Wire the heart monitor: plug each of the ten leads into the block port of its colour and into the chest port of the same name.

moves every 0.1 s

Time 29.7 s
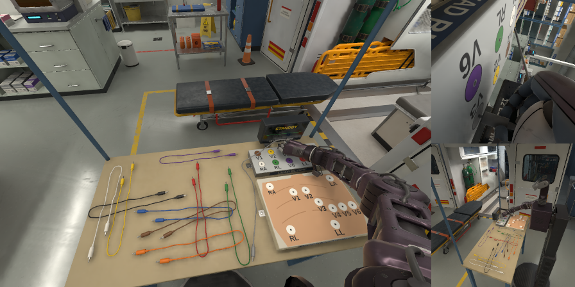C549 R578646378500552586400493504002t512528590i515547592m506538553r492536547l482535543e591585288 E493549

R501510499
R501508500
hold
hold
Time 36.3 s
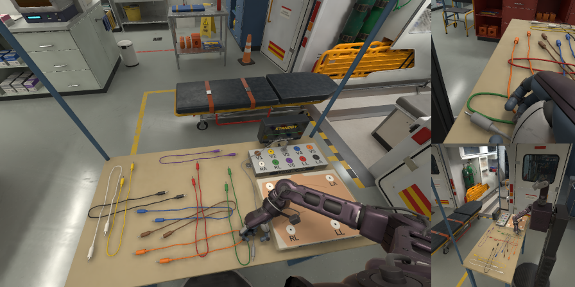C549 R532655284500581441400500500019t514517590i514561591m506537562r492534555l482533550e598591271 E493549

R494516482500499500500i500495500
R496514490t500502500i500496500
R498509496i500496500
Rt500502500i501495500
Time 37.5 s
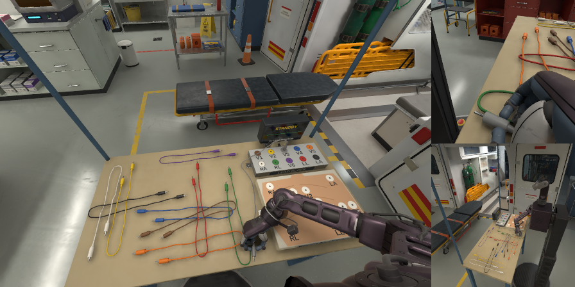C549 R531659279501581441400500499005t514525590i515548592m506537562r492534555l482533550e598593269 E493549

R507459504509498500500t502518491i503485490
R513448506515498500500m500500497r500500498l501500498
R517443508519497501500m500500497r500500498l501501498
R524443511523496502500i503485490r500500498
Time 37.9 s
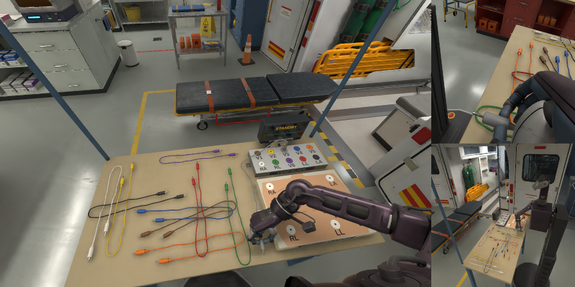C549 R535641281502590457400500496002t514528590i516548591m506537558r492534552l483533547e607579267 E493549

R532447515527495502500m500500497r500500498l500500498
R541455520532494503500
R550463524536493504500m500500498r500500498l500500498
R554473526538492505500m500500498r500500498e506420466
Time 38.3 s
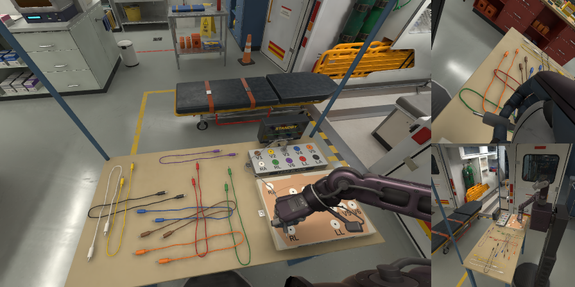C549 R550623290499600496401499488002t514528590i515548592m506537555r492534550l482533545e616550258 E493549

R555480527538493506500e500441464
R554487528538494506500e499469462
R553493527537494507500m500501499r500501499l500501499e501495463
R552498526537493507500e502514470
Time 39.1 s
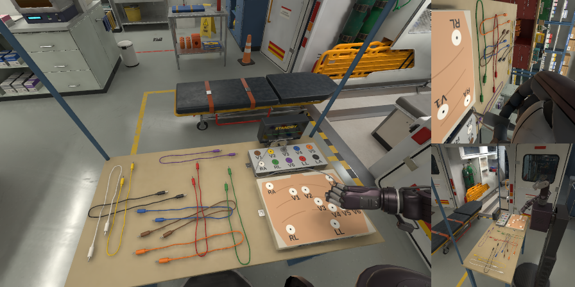C549 R589622313475560576404497471002t514528590i515548592m506538553r492535548l482535543e617546244 E493549

R514543515510498504500
R507542509505499502500
R502533503
R499524500
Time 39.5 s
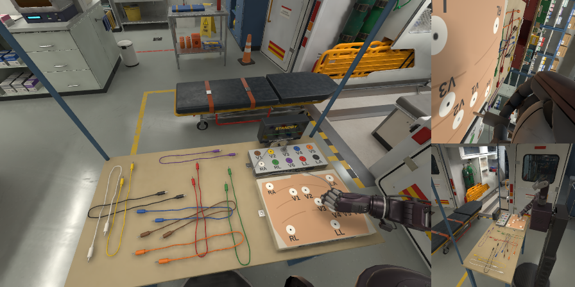C549 R594637317471551581405496468002t514528590i515548592m506538553r491536547l482535543e615556259 E493549

R498513499
hold
hold
hold
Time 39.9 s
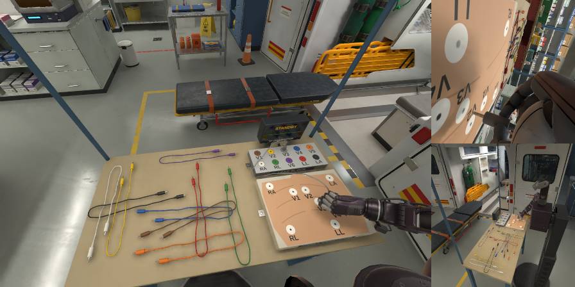C549 R593641317472552581405497469002t514528590i515548592m506538553r491536547l482535543e614559262 E493549

R500502500499500498500
R500505500
R499507500499500498500
R499507500
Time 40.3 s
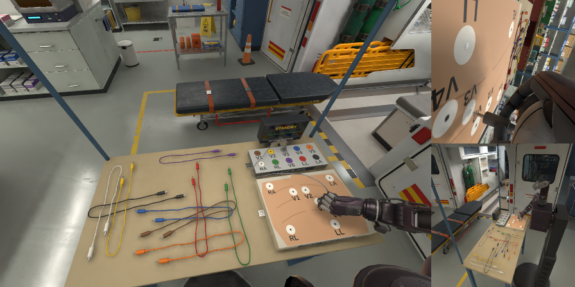C549 R594643317473553580405498469002t514528590i515548592m506538553r491536547l482535543e614559262 E493549

R499506500
R499506500
hold
R499502500
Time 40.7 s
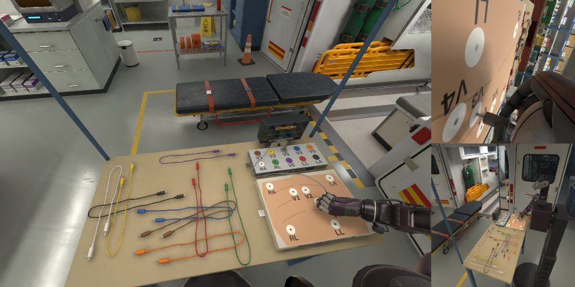C549 R594644318473553580405498469002t514528590i515548592m506538553r491536547l482535543e614561264 E493549

hold
hold
hold
R500502500t503519489i504482486r500501500
R500504500499500500500i504481486
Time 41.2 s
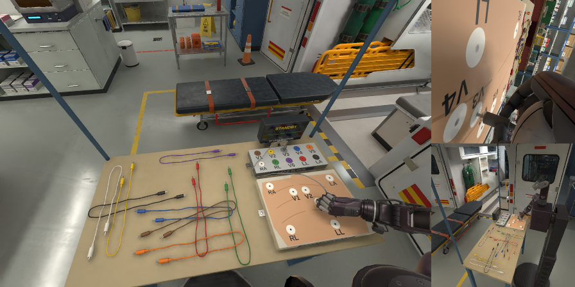C549 R594645318473553580405498469002t514528590i515548592m506538553r491536547l482535543e614561264 E493549

R500507500t504520488i505480485
R500509500
R500509500t504520488
R501510500
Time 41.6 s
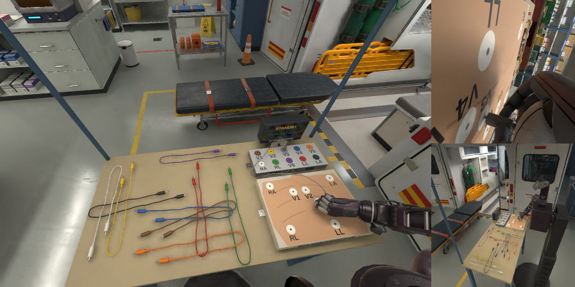C549 R594647318472553580405498469002t513528590i515548592m506538553r491536547l482535542e613563266 E493549

R501508500
hold
hold
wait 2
R500501500492500497500t503511495i503488493
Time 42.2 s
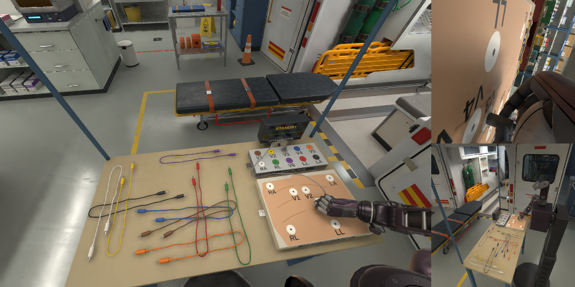C549 R594648318472553580405497469002t512529590i515548592m506538553r491536547l482535542e613564267 E493549

R499499500485500494500t501500500i500499500
R499498500480500493500t500498500i500502500
R499496499481500493500t500496500i500504500
R500487495488500496500t500490500i499511499m500499502r500500501l500499501
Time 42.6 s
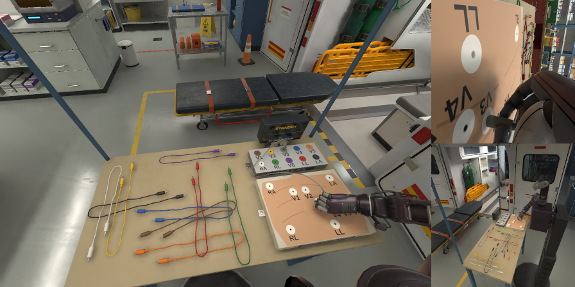C549 R594648317476570568405498469005t512527590i515550592m506538553r491536547l482535542e613559265 E493549

R501475491495501498500t500489501i498512499m500499505r500498505l501497503
R499462494t501494501i499508500m500498506r500499504l500499504
R493453504m500499506r500498505l500499503
R484450521500499500500t501501500m500500504r500499504l500501503
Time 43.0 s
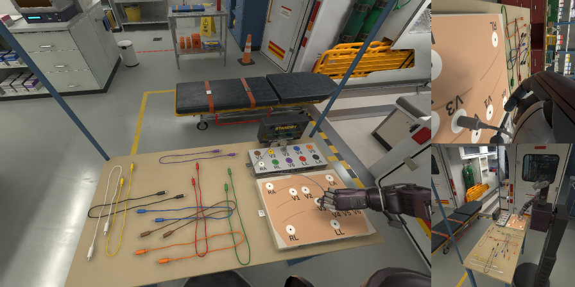C549 R594638315479575563405498470019t513517591i514561592m506536558r491535551l482533546e616552254 E493549

R476452536t501501500m500501503
R469461547500499499500l500500502
R465469551r500500501
R465480547
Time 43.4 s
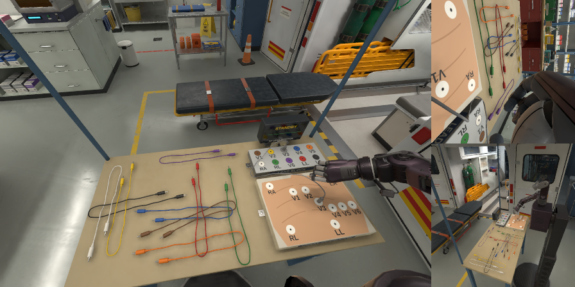C549 R583620331479575562405500469019t514518591i514561592m506537562r492534555l482533549e616551257 E493549

R469487540l501500501
R478493529
R485495518501500499500
R493498508l500499501
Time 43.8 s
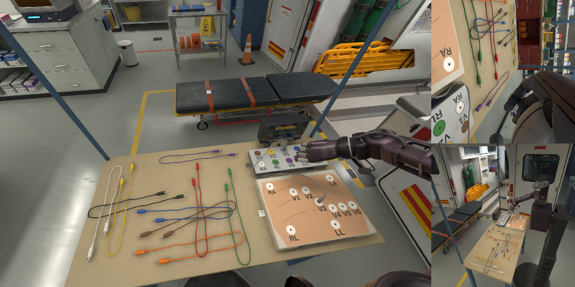C549 R574616344479575562405500469018t514518591i514561592m506537562r492534555l482533549e613553267 E493549

hold
hold
hold
R498499501
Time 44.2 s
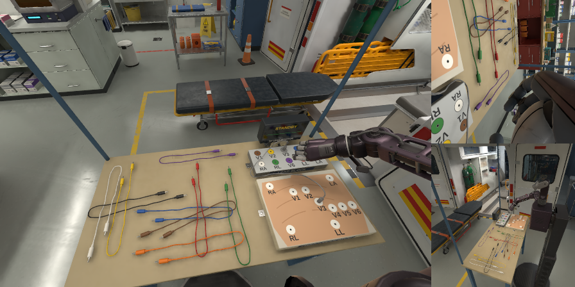C549 R574616345480575563405500469018t514518591i514561592m506537562r492534555l482532550e613553268 E493549

R495499507502502501500
R489498520504504503500
R483499534507507505500
R476499549509511507500
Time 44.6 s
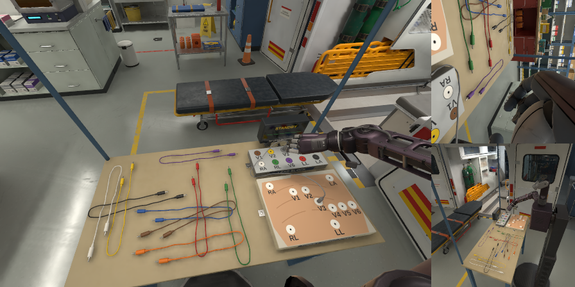C549 R569615354480570569403497475018t514518591i514561592m506537562r492534555l482532550e611554272 E493549

R470502559509516509500
R465507566509520510500
R462516567507525511500e466531544
R460528563502529510500e459536542
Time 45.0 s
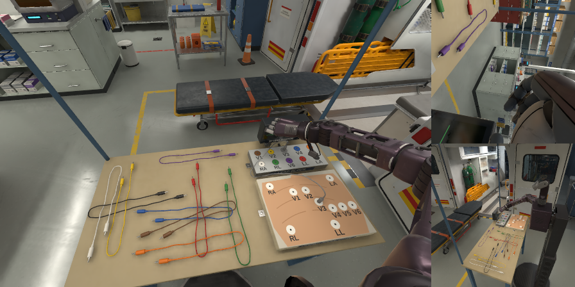C549 R557619379492561579401485502018t514518591i514561592m506537562r492534555l482532550e602563287 E493549

R458541554494533511500e452542537
R455549541485538516500
R451546532476544526500
R446545530469545536500t494501502e440546519
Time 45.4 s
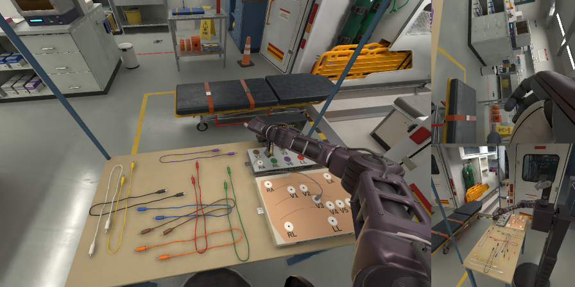C549 R540636395511578561422469554019t515518590i514561592m506537562r492534555l482532550e582579302 E493549

R449531517466543541500t495501501e452537508
R454514493465536543500t499500500e466530500
R456501480466529541500e472521499
R455498478468521537500e474517500
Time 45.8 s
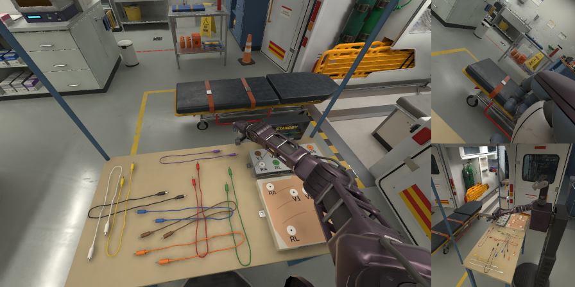C549 R522642390480596519475477594019t514518591i514561592m506537562r492534555l482532550e567591302 E493549

R458498481472514531500e479512500
R464498485477509525500e484509498
R475495487484505518500e490506499
R486496491492502510500
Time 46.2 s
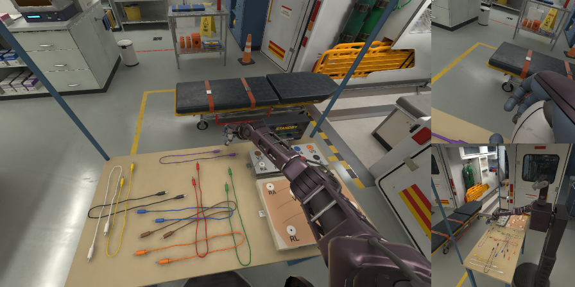C550 R509641383452588496490499599019t514518591i514561592m506537562r492534555l482532550e561594301 E493549

R494497495497501504500
hold
hold
hold
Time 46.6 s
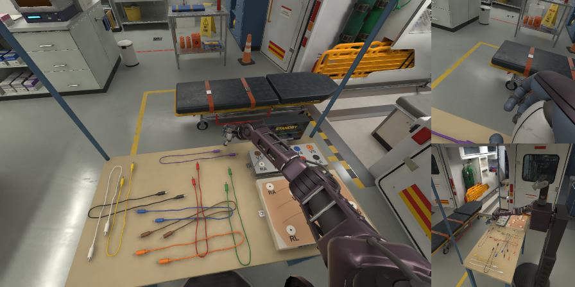C550 R508641383450587495490500600019t514518591i514561592m506537562r492534555l482532550e560595301 E493549

R500508499
R500518499
R500526499
R499528499
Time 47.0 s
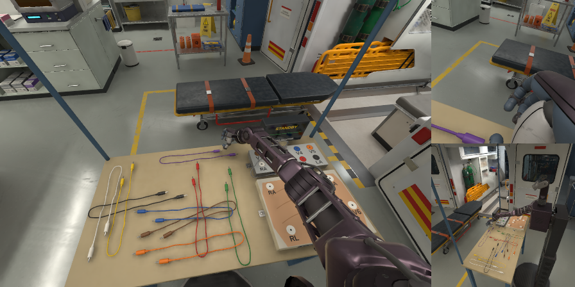C549 R508648383450587495490500600019t514518591i514561592m506537562r492534555l482532550e558596301 E493549

R500523499501500500500
R499515499
hold
R499502499
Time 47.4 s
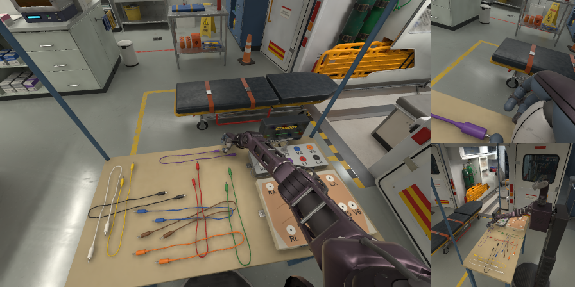C550 R508654383450587496490500600019t514518591i514561592m506537562r492534555l482532550e554597301 E493549

hold
hold
hold
R485507497500497500500t501505500i501495500
R472515496500495500500
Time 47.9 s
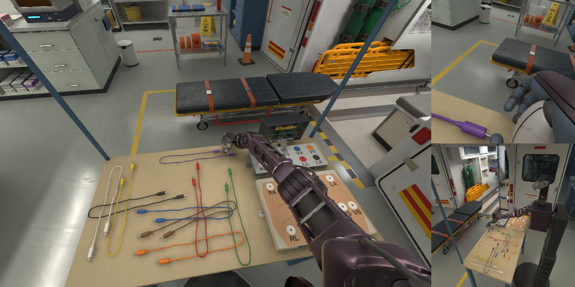C549 R507655383450587495489500599017t514519591i514560592m506537562r492534555l482532550e552597301 E493549

R472518496i500495500
R483515498t500502500i500495500
R494509498i500495500
Rt500502500i501495500
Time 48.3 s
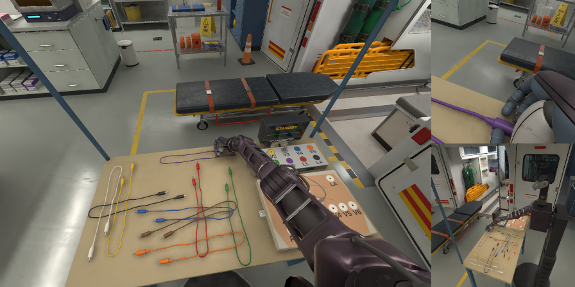C550 R500660382450586493486499599010t514523591i515553592m506537562r492534555l482532550e542596303 E493549

Rt500498500i501494500
R500501499i501495500
Ri501494500
Ri501495500
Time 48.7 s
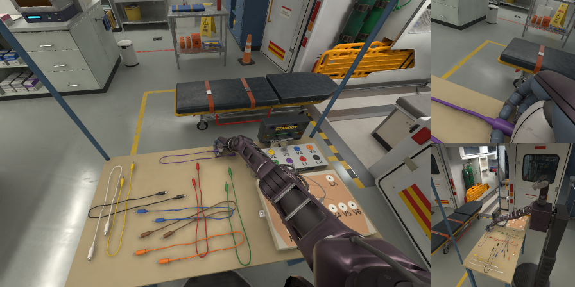C549 R499661382450587493486499599008t514521591i516547592m506537561r492534555l482532550e542596303 E493549

Ri500495499
Ri500499499
Rt500504499i500497498l500500499
Rt500506498i501496497m500500497r500500498l501500498
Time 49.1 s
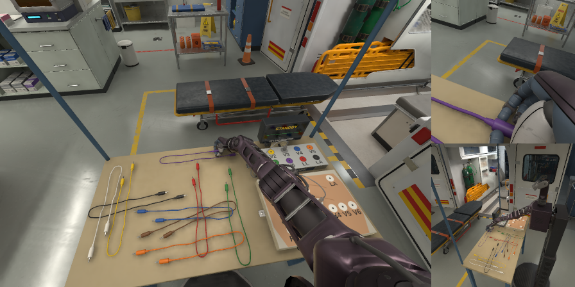C549 R500661382450587493486500599007t515521590i516544592m506537562r492534555l482532550e542596303 E493549

R499493499t500508498i501493496
R499482499t500511496i502489494r500500497l501500498
R499478490500501500500t500506497i502492495m500500497l501500498
R499482473500504500500t500505497i502493495r500500498l501500498
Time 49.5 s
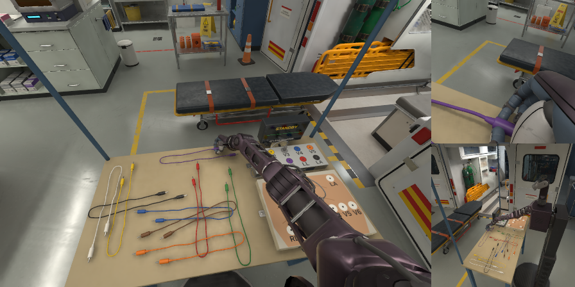C550 R500656381451587493486500599003t515525591i516545592m506537559r492534552l483532548e548598301 E493549

R498489458500506500500t500506496i502491494m500500497r500500498l500500498
R497493445500508501500t500507496i501489493m500500497r500500498l500500498
R496495435500509501500t501508496i500488493r500500498l500500498
R496497427500511501500t502509495i502487491m500500498r500500498
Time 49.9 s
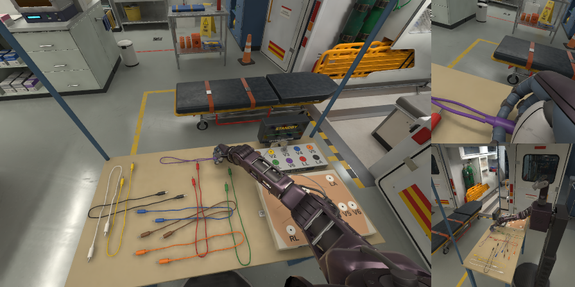C550 R499653362450587498496500600003t514526590i517545592m506537555r492534550l482533545e563608286 E493549

R497498426500512500500t502510495i502486491m500501498r500501498l500501499e518527440
R497498427500512500500l500501499
R497499425500511500500
R497498426500511501500i503487491r500501499l500501499
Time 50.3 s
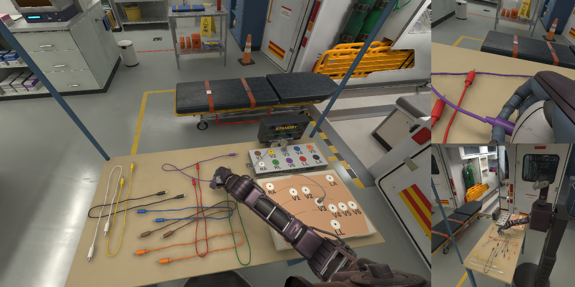C549 R499652334451587507512499599003t515525591i516545592m506538553r492534548l482533544e568618262 E493549

R497499426499511501500
R496500427499511500500e494506431
R496500426499511500500e492500428
R497501428500511500500r499501499l500501499e492493428
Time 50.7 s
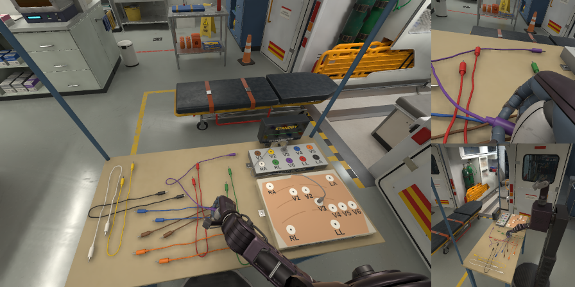C549 R498652306452587514527500596003t515526591i516545592m506538553r492535548l482534543e567620235 E493549

R500503431500511500500e493486429
R507509443500508500500
R516516461
R519520479500502500500t501508496i503489493
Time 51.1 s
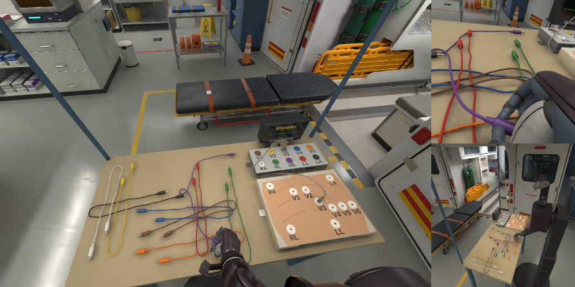C549 R502654284453586519537499593003t515525591i516545592m506538553r491536547l482535542e568614213 E493549

R515521490t500504497i502492495
R508515497t500503498i502493496
R502508499499499499500
hold
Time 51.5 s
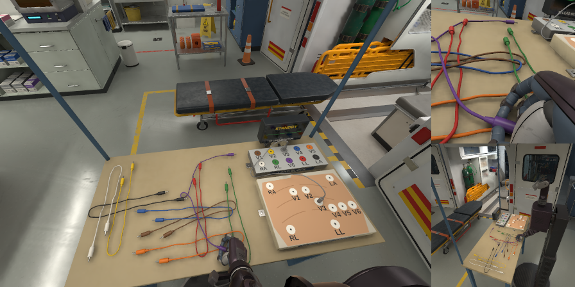C549 R506660281453586519538500593004t515525591i518545593m506538553r491536547l482535542e571611210 E493549

Rt500506497i499490494
Rt500508496i499489493
Rt501509495i500487492
Rt501510495i501486491
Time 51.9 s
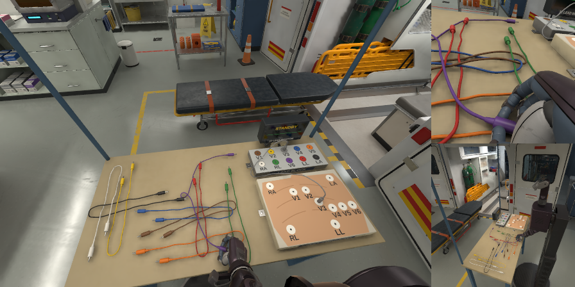C549 R506660281454587519538500593003t515526590i516545592m506538553r491536547l482535542e571611210 E493549

Rt501512494i503485490
hold
hold
Ri503485490
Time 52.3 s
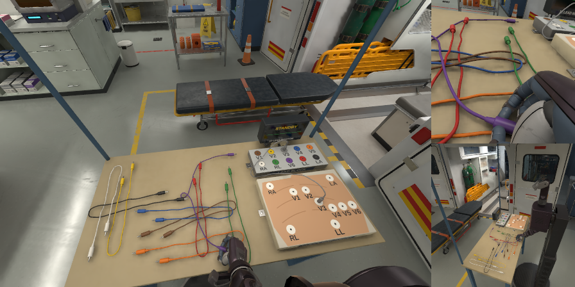C549 R506660281454587519538500593003t515526590i516545592m506538553r491536547l482535542e571611210 E493549

hold
hold
hold
hold
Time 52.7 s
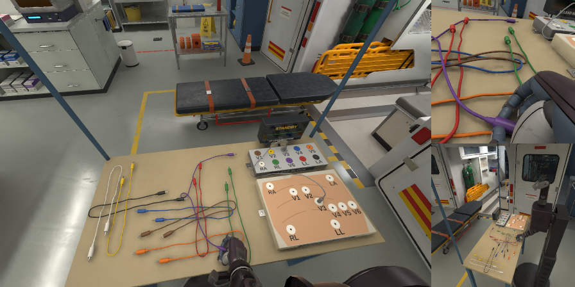C549 R506660281454587519538500593003t515526590i516545592m506538553r491536547l482535542e571611211 E493549

hold
hold
R500500500t501511495i503487492r500500501l500500501
R500499500t500504498i500497496m500499504r500499503l501498502
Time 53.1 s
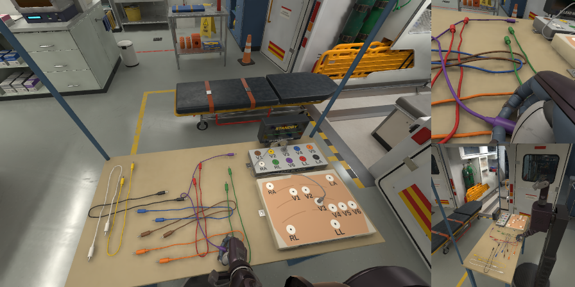C549 R506660281454587519537500593003t515526590i516545592m506538553r491536547l481535542e571611210 E493549

Rt500497500i499509499m499500506r500498507l501497504
Rt499494500i498513499m499499508r500499504l501498506
Rt499493501i498513500
Rt499496500i499508500r500500502
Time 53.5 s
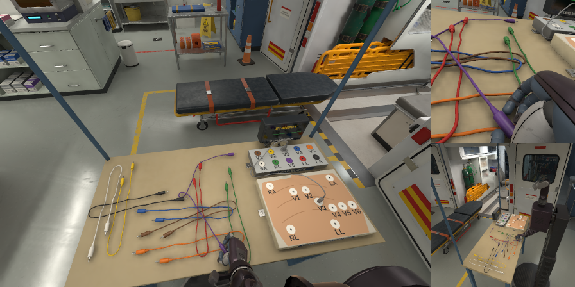C549 R506660281454587519538500593014t514521590i514557592m505537561r491534552l482533548e571611210 E493549

Rt500499500i500502500m500500502r500500503
Rl500500501
Rr500500503
Rr500500503
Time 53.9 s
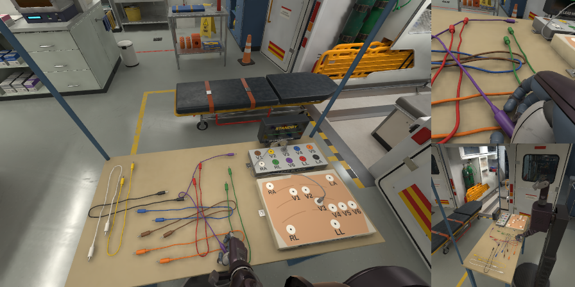C549 R506660281454587519538500593016t514520590i514559592m505537563r491534555l482533550e571611210 E493549

R499500501
R499500502
Rr501500501
R499501502r501500500
